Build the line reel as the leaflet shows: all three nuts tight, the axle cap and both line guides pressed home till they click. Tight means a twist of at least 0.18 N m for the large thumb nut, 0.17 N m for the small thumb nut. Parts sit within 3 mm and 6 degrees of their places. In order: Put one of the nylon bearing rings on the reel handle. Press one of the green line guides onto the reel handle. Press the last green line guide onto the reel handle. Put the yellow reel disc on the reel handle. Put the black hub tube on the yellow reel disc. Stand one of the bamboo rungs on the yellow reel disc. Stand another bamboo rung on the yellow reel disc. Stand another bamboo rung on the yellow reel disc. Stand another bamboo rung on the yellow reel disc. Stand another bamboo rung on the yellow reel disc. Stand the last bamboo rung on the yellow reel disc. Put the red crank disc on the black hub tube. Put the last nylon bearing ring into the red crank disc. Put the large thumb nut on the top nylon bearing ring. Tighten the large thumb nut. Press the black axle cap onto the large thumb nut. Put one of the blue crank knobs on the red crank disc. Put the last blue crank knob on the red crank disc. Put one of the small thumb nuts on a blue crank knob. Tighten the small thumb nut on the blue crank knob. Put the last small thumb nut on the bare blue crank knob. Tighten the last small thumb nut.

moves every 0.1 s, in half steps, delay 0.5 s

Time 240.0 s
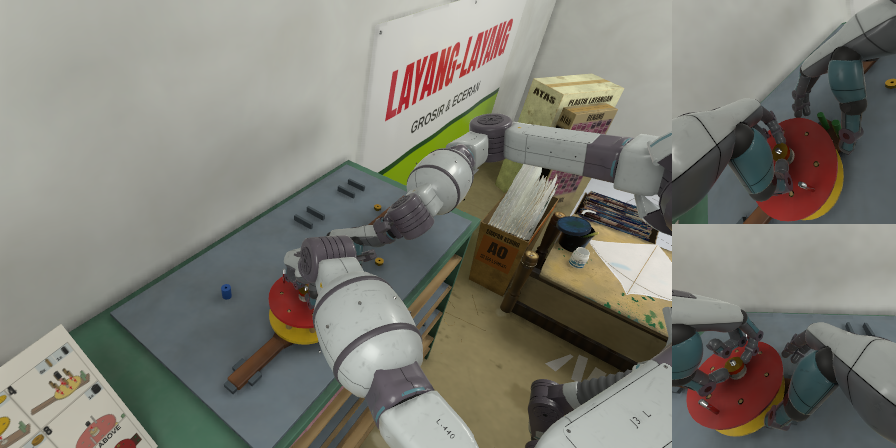C539 R510691434466583456427506568100t522498653i533618655m509618654e621637528 L495686416499600501554501416012t519465633i531421635m509444586e554631289

Lt496503500i503497500
Lt499503500i501496500
Lt505504500i496494500
Lt511504500i490494500
Lt514504500i487495500
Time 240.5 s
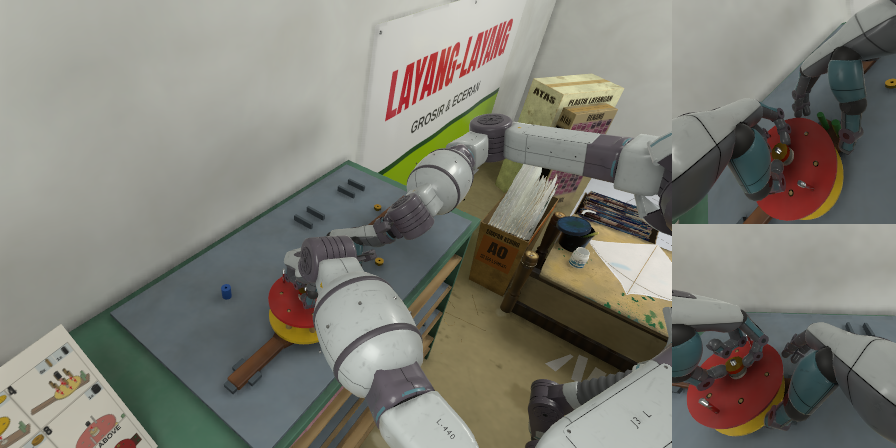C539 R510691434466583456427506568100t522498653i533618655m509618654e621637528 L495686416499600501554501416007t512462633i539425635m509444586e555631289

Lt511501500i490499500
Lt506497499i495504499
Lt502493498i498508498
Lt501491498i500510498
Lt499492498i501508498
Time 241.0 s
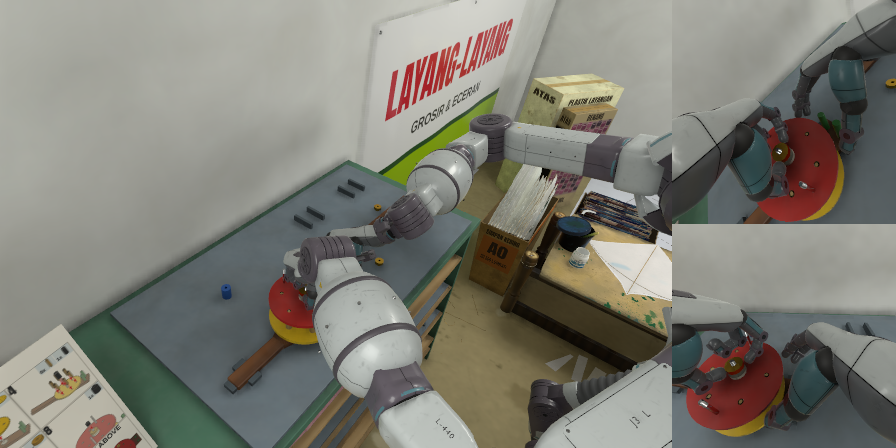C539 R510691434466583456427506568100t522498653i533618655m509618654e621637528 L495686416499600501554501416016t517467633i534417635m509444586e554631289

Lt498492498i502508498
Lt497492498i504508498
Lt496492498i504508498
Lt496491497i505508497
Lt496490498i504509497
